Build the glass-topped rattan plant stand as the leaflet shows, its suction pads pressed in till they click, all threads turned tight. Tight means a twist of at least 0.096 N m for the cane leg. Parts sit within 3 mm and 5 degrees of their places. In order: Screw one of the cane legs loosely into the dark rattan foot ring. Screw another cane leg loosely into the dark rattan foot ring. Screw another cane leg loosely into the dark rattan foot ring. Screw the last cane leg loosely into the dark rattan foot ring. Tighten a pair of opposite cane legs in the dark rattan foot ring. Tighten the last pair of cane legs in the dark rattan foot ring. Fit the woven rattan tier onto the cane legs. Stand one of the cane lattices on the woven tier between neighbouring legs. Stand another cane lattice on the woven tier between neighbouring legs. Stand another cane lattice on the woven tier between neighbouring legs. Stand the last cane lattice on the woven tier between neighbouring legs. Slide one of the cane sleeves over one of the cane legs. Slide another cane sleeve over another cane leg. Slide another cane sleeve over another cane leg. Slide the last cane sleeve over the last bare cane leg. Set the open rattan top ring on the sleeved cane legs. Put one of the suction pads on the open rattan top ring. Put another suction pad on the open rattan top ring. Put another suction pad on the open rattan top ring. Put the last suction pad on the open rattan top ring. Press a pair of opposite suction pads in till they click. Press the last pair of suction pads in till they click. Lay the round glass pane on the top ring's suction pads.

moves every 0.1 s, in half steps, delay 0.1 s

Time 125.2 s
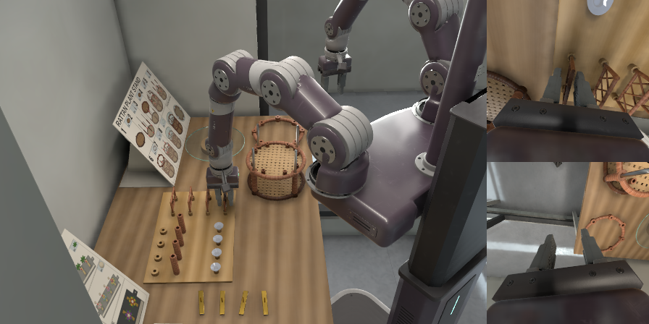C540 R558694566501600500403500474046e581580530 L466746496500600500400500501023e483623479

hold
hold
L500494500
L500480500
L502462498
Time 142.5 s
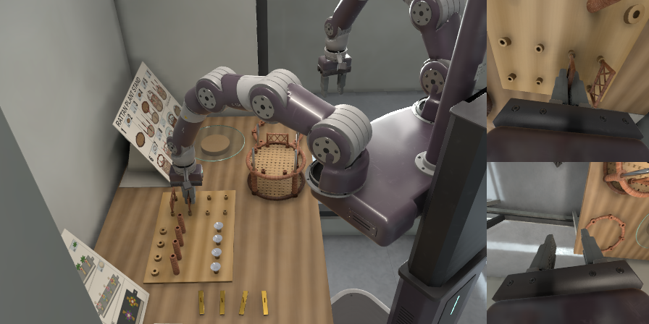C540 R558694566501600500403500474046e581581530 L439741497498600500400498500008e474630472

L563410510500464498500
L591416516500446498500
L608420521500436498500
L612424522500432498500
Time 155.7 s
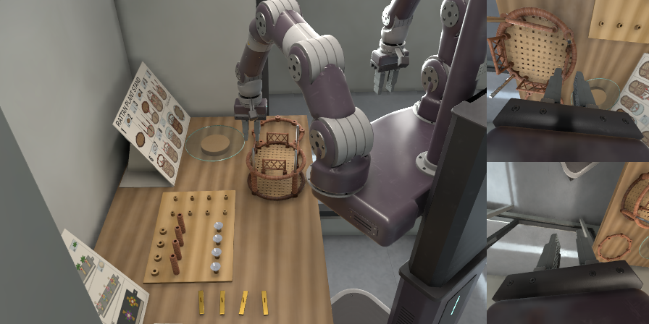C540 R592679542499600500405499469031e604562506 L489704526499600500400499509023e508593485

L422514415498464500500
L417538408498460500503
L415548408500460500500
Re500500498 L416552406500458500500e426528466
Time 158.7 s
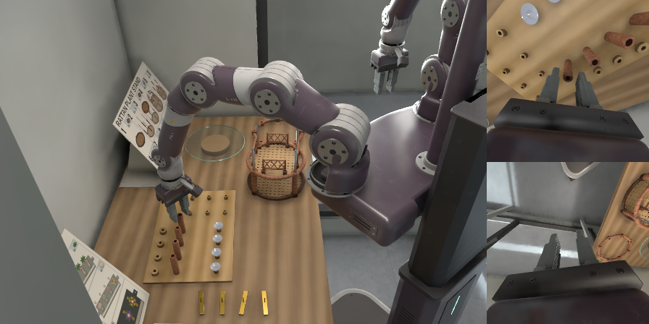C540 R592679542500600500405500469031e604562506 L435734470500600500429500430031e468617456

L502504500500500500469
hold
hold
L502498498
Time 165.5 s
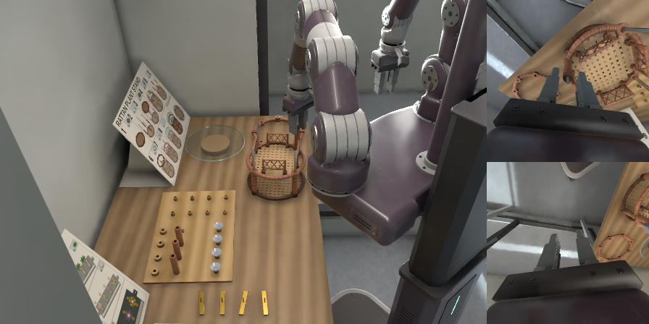C540 R592679543500600499405500469031e604562506 L527708540499600501423500436032e531599495

L473424465500494500500
L455452440498490500500
L436490415498486500500
L423520399498482500500
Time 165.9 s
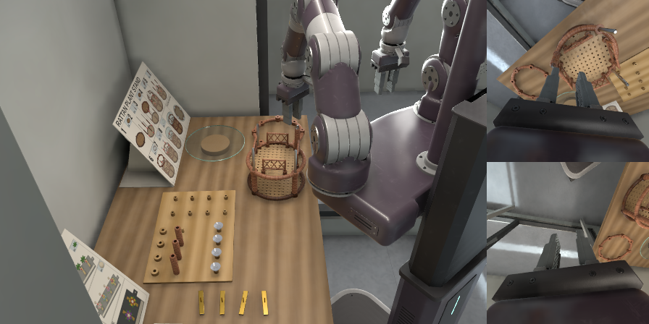C540 R593679542500600499405500469031e604562507 L518695530499600501428500431032e526585485

L416536390500482500500
L416540390500482500500
L414540391498480502500
L411540395498480502500
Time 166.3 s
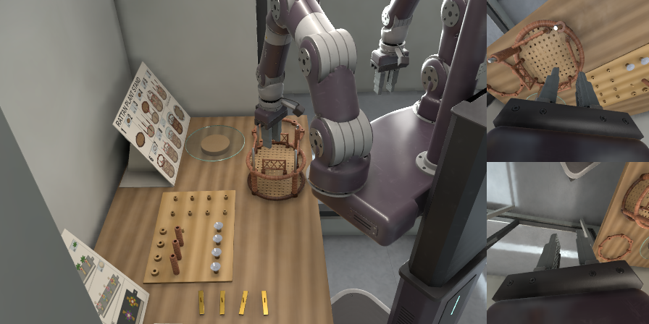C540 R592679542500600499405500469031e604562507 L502702511500600501436501423032e517584479

L406540400500480502500
L402542402500480502500
L400542403498480502500
L395540407498480502500
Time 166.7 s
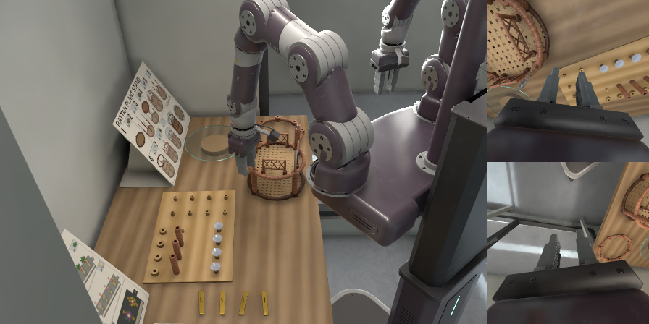C540 R592679542500600499405500469031e604562507 L482711491500600501448501415032e501588472

L392540412498480502500
L390540416500482502500
L389540418500482502500
L389540420497480504500
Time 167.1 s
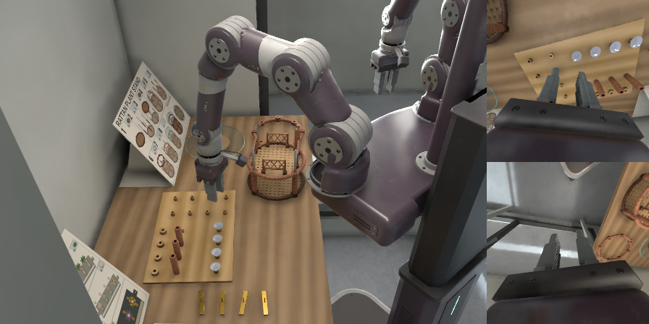C540 R592679542500600500405500469031e604562507 L457720472501600501461501408032e479599458

L394538427497482504500
L403534434500484502500
L427524448500488502500
L455514467497492504500
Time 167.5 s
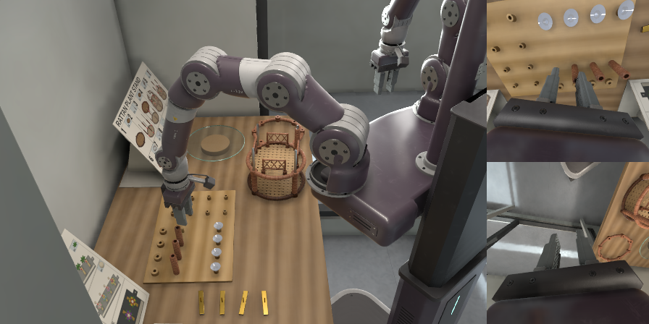C540 R592679542500600500405500469031e604562506 L437727459501600501472501404032e469609448

L478506484
L495502495500498502500
hold
hold
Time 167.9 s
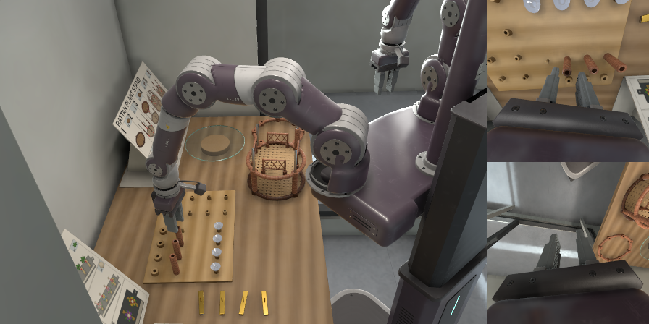C540 R592679542500600500405500469031e604562506 L434728457500600500474500404032e467611447

hold
hold
L504498501
L504498503
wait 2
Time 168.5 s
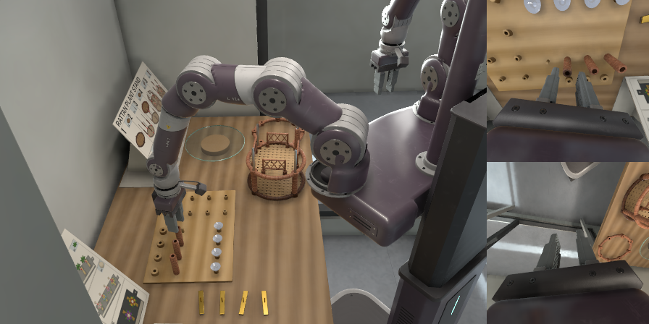C540 R592679542500600500405500469031e604562506 L434728458499600500474500404032e468611447

hold
L502514498
L502530498
L504536499
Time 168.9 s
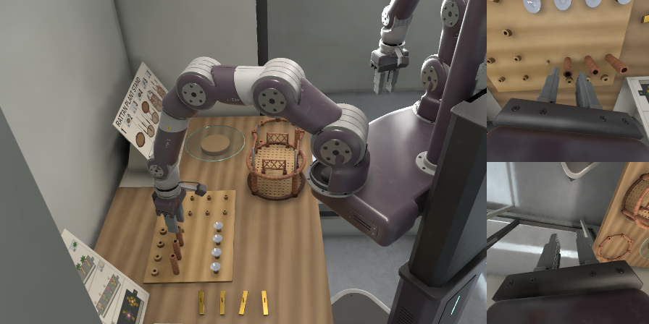C540 R592679542500600500405500469031e604562506 L434731458499600500474500404032e467612447

L502530500
L502518500
L502506500500500500468
hold
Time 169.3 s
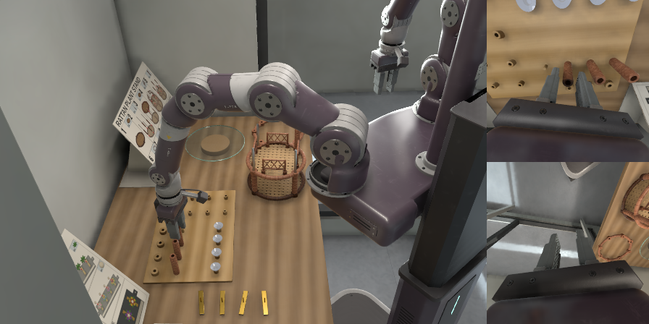C540 R592679542500600500405500469031e604562506 L434736458500600500474500404030e466617448

L502496498
hold
L502494498
L502482500
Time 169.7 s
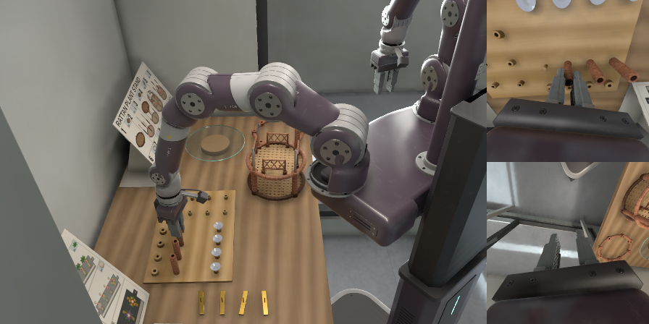C540 R592679542500600500405500469031e604562506 L434736458499600500474500404016e466617448

L504462503
L510434512500502500500
L518412525500506500500
L536410552500512500500
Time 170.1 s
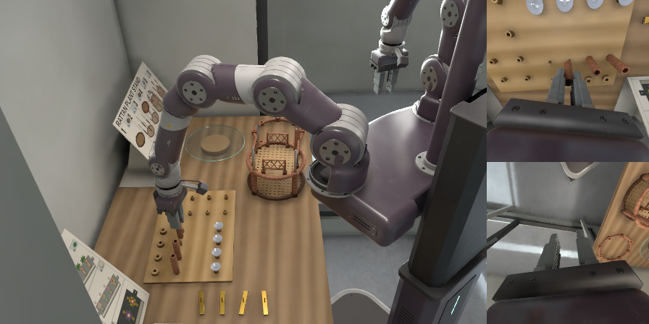C540 R592679542500600500405500469031e604562506 L436724460499600500472500404016e470606449

L553422577500518500500
L566434597498522498500
L570446608500524498500
L573450613500526498500
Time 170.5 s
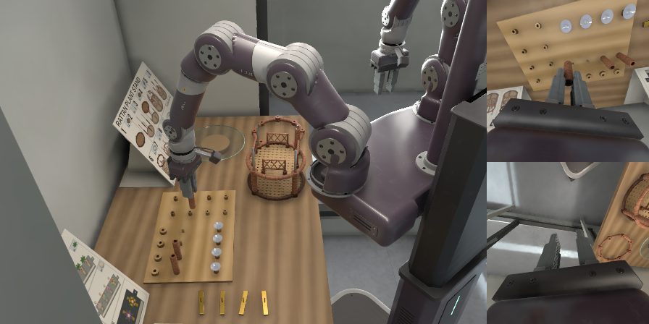C540 R592679542500600500405500469031e604562507 L448710479498600499458499409016e481594459

L574452611500526498500
L574452611502526498500
L573452613502524498500
L573452613502524498500
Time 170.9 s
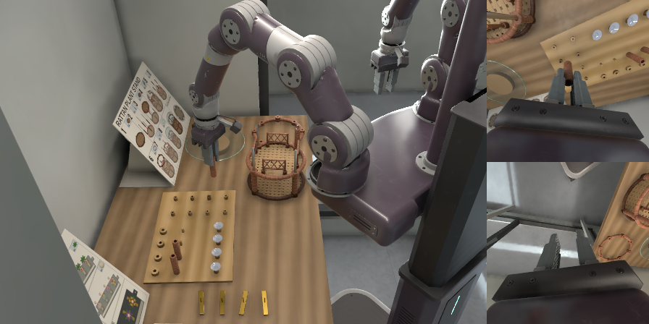C540 R592679542500600500405500469031e604562506 L464700502498600500443499418016e494589471

L573452613502526498500
L573452613500526498500
L573452613500526498500
L572454610502524498500
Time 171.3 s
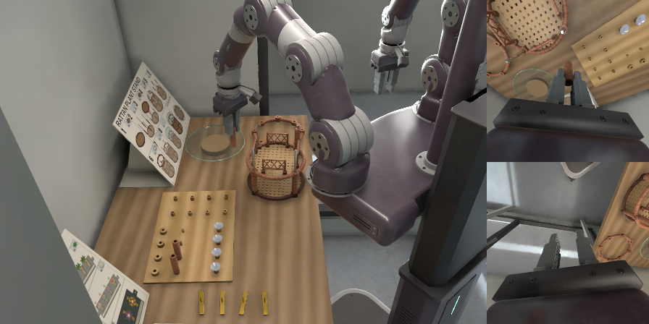C540 R592679542500600500405500469031e604562506 L479691525499600499429499430016e505587480

L570454606502524498500
L562464593502522498500
L547480572502516500500
L529502545502510500500
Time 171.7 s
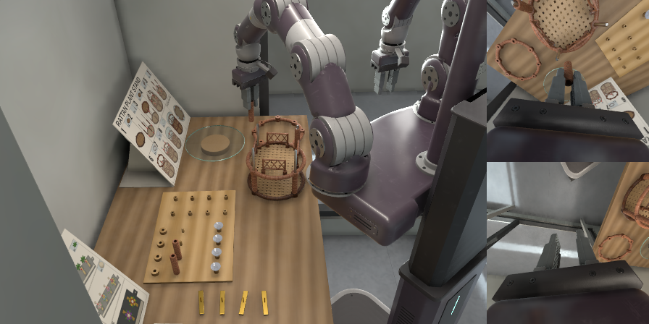C540 R592679542500600500405500469031e604562506 L491684542499600500420499440016e512590486

L513518520
L503518505
hold
L500498498
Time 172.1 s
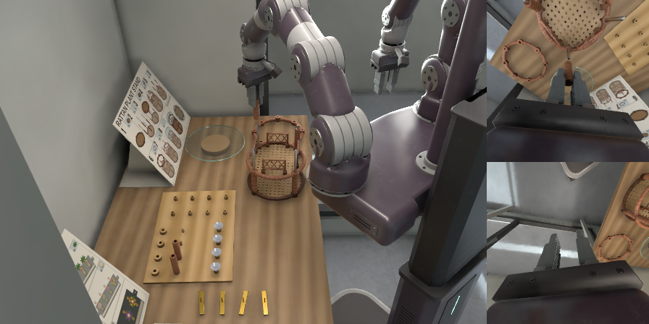C540 R592679542500600500405500469031e604562506 L493687547499600500418499443016e514594490

hold
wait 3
L499498496
hold
hold
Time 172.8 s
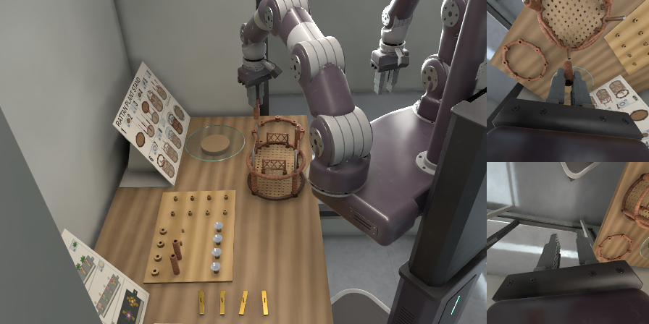C540 R592679542500600499405500469031e604562506 L493687547499600501418500443016e514594490

hold
L503506492
L506514487500500498500
L506520487
L501520492
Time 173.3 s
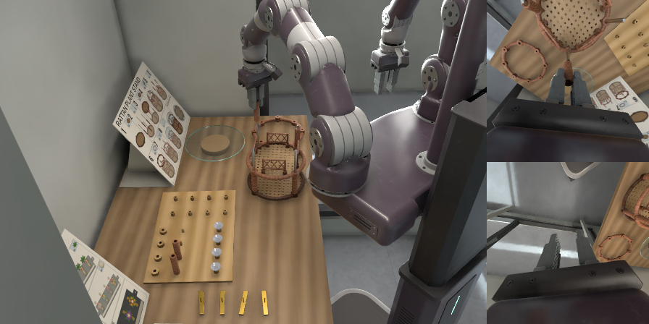C540 R592679542500600499405500469031e604562506 L494688545499600501418500443016e514594490

L501520496
L500518498
hold
hold
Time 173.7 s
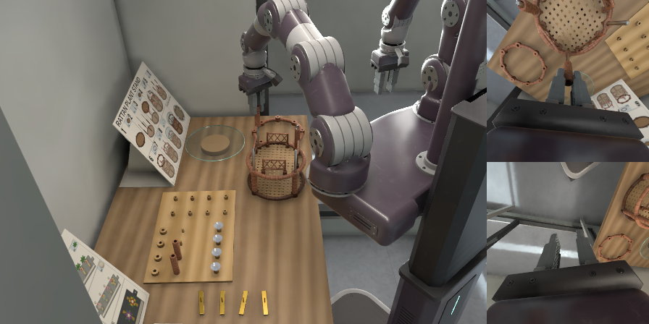C540 R592679542500600500405500469031e604562506 L494693545500600501418500443016e513596491

hold
hold
L500512498
L500530498
L500552498
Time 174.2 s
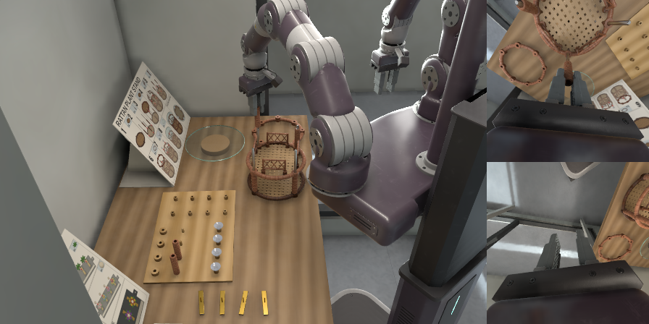C540 R592679542500600500405500469031e604562506 L494695545500600500418500443016e513598492

L500564498
L501564496
L501554496
L501540496
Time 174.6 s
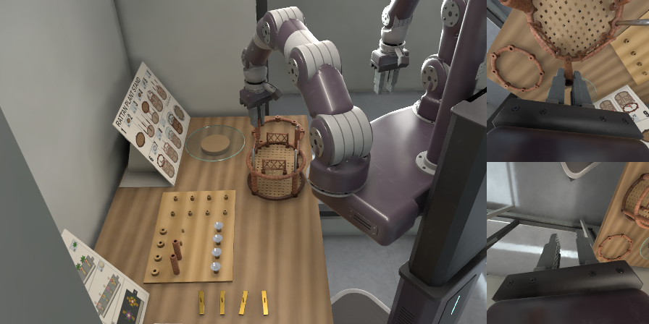C540 R592679542500600500405500469031e604562506 L494708545500600500418500443016e512606495

L500526498
L498514498
L498504498500500500516
hold
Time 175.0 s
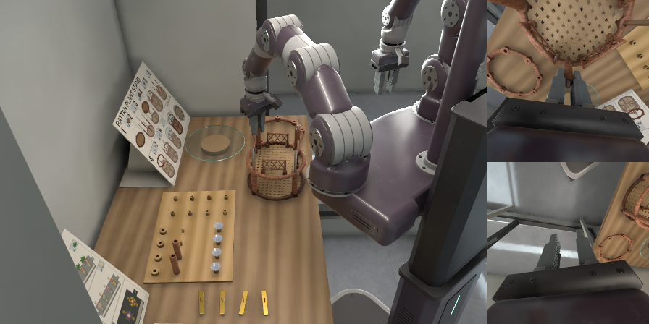C540 R592679542500600500405500469031e604562506 L494712545500600501418500443016e512609495

hold
hold
L500494498
L503482496
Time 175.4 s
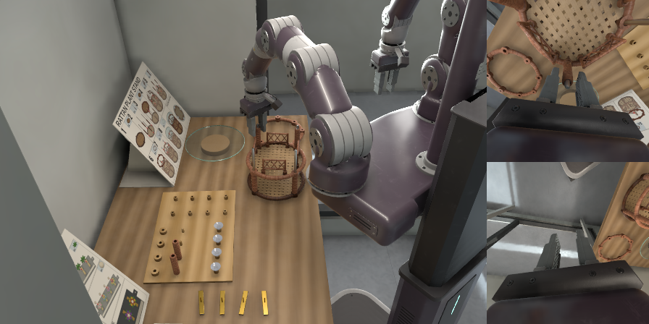C540 R592679542500600499405500469031e604562506 L494713545500600500418500443032e511610495

L501464496
L499438494
L494418489500498500500
L483424469500494500500
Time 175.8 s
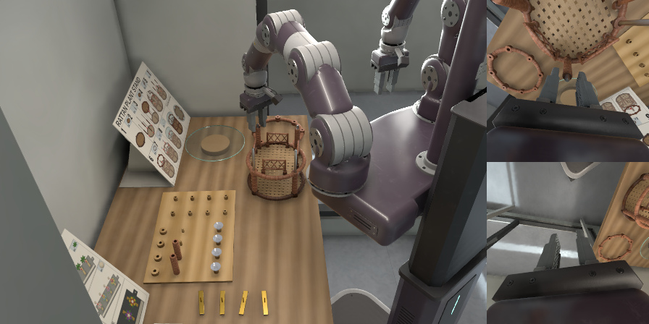C540 R592679542500600499405500469031e604562506 L494706545500600501418500443032e512604494

L470446445498490500500
L454482418498484500500
L443516400498480500500
L437534387498478500500
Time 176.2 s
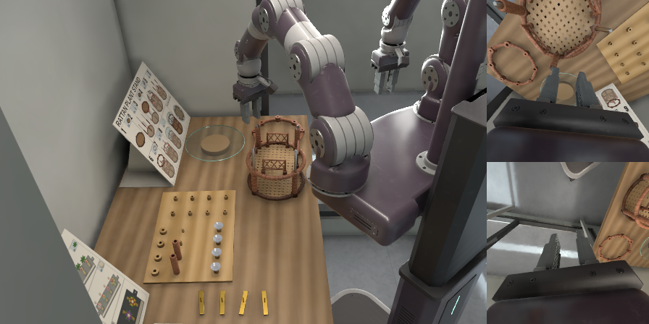C540 R593679542500600499405500469031e604562507 L486696532500600501423500436032e507592484

L435540385500478500500
L437540385500478500500
L437540385498478502500
L437540387498478502500
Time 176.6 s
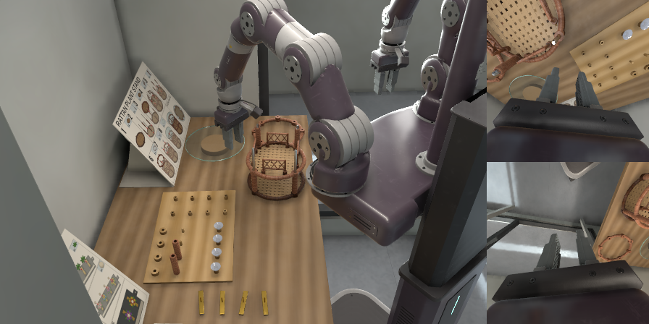C540 R592679542500600499405500469031e604562507 L474703512500600501433501426032e499591477

L435540385498478502500
L437540387500478502500
L437542385500478502500
L437542385498478502500
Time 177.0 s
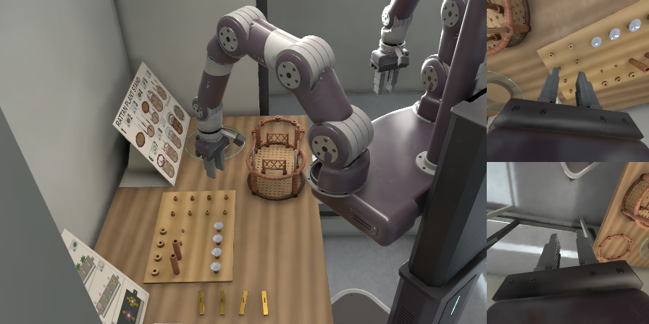C540 R592679542500600499405500469031e604562507 L460712489500600501445501416032e487594466

L437540387498478502500
L437540387498478502500
L437540387498478502500
L441538396500480502500
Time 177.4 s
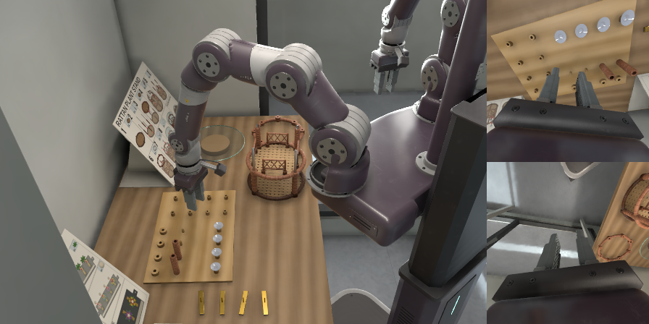C540 R592679542500600500405500469031e604562507 L445721463500600500461500408032e473603450

L448534405500482502500
L462524429498486502500
L477514454498490502500
L489506480
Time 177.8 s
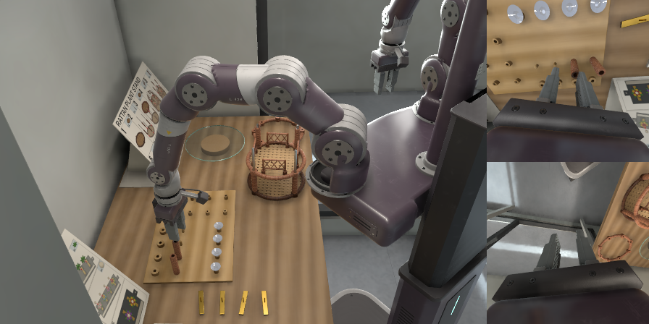C540 R592679542500600500405500469031e604562507 L436727447500600501471501404032e467608440

L497500493
hold
hold
hold
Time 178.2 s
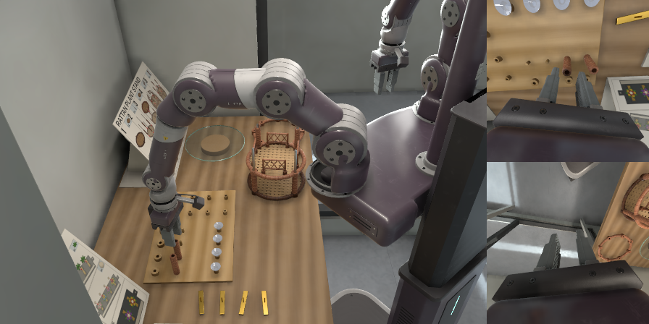C540 R592679542500600500405500469031e604562507 L434728445499600500473500404032e467610439

hold
L504498501
hold
L504498501
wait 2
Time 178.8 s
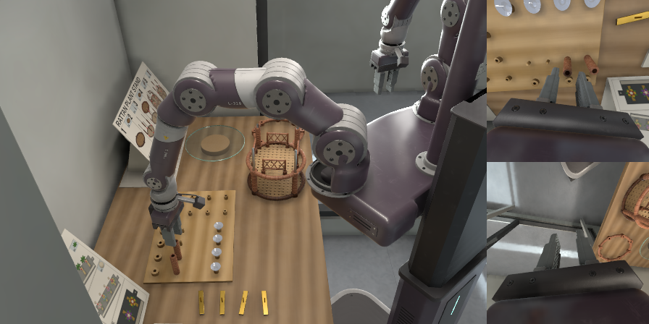C540 R592679542500600500405500469031e604562507 L434728445499600500473500404032e467610439

L502514500
L502530500
L504536501
L502530498
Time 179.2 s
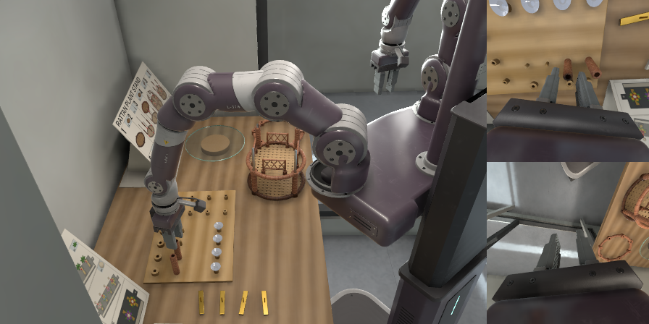C540 R592679542500600500405500469031e604562507 L434734445499600500473500404032e465614439

L502518498
L502504498500500502468
hold
hold
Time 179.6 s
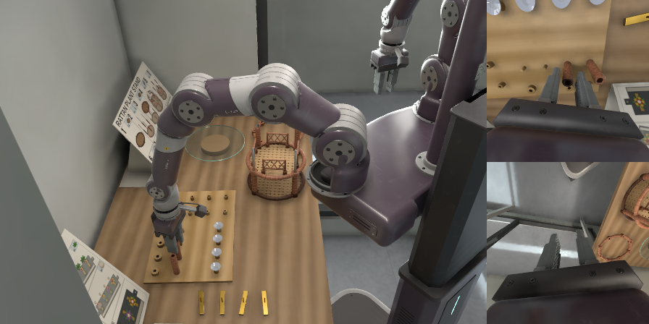C540 R592679542500600500405500469031e604562507 L434736445499600500473499404017e465616439

hold
L500496500
L500482500
L502464500
L511438506500502500500
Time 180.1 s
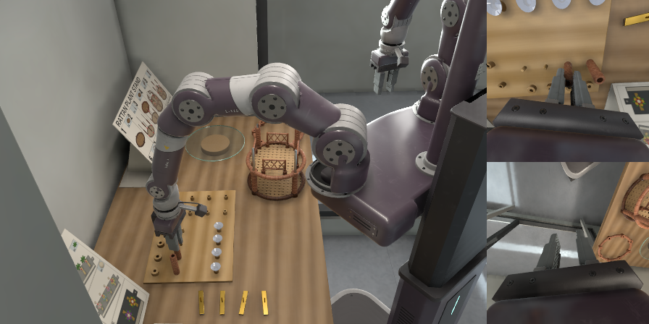C540 R592679542500600500405500469031e604562507 L434735445499600500473499404016e465615440

L524416516500504500500
L547412534500510498500
L571424552500516498500
L591442567500522498500
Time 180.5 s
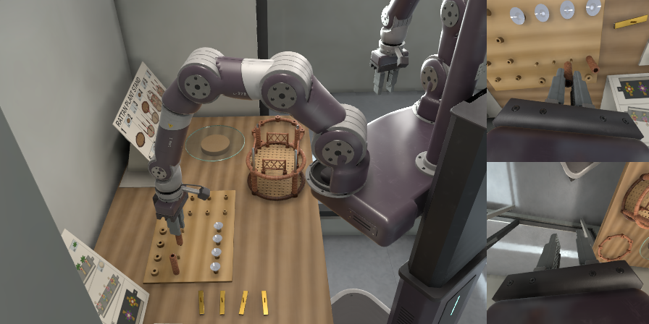C540 R592679542500600500405500469031e604562507 L439720449498600500470499405016e471601441

L599454576500524498500
L605458579500524498500
L605460577500524498500
L607460578501524496500
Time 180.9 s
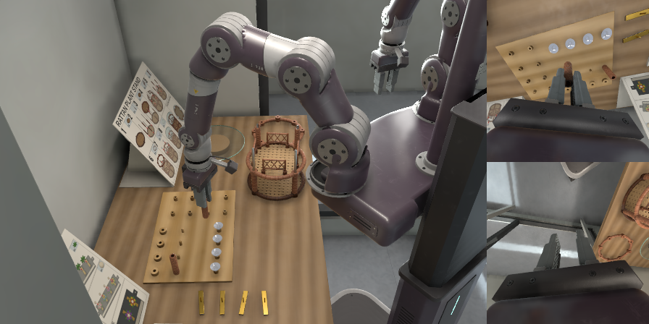C540 R592679542500600500405500469031e604562507 L458710464498600500455499410016e484589451

L605460577501524496500
L605460577503524496500
L607460579502524498500
L605460579502524498500
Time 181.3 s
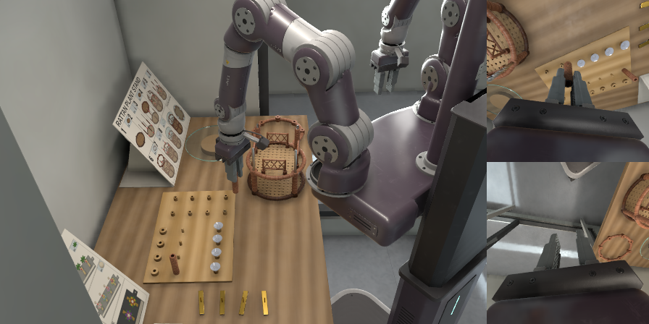C540 R592679542500600500405500469031e604562507 L480702479498600500441499419016e500580461

L605460579501524496500
L605462577501524496500
L605462577501524496500
L598464570501524496500
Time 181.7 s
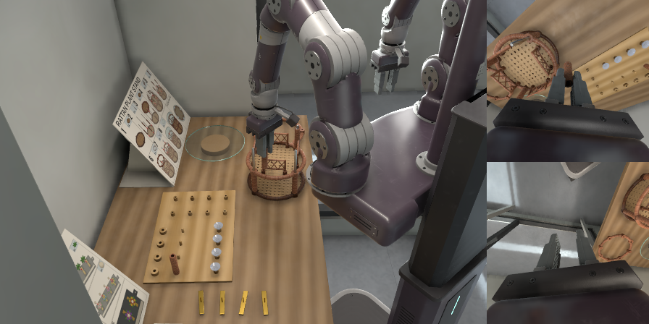C540 R592679542500600500405500469031e604562507 L501694496498600500428498431016e517575467

L587466562501520496500
L564476546502516498500
L540484531502510498500
L518492513
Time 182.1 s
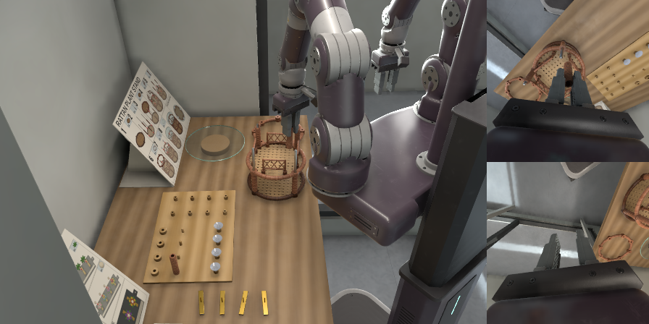C540 R593679542500600500405500469031e604562507 L519687508498600500419499442016e528573469

L506496503
hold
hold
hold
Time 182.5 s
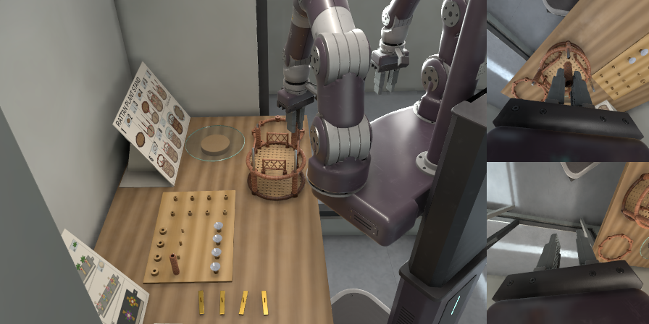C540 R592679542500600500405500469031e604562507 L521687510499600501418500443016e529573470

hold
hold
L499500496
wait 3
L505504491
L508512485
